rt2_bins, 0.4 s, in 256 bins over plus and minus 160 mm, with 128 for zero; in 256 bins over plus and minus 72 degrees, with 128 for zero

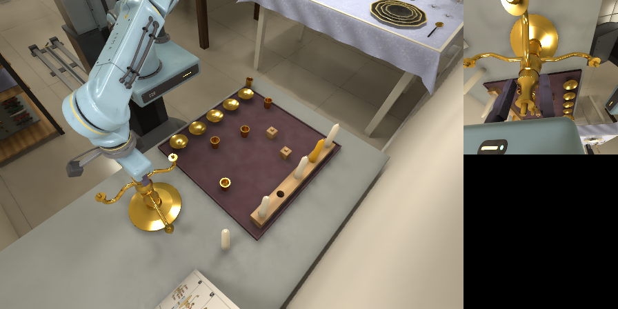R 569 -323 184, -1 0 -100, -100 -4 1, 41. Camera 941 -390 684, -39 42 -82, 72 70 2

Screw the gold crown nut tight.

0 133 118 128 128 127 205 109
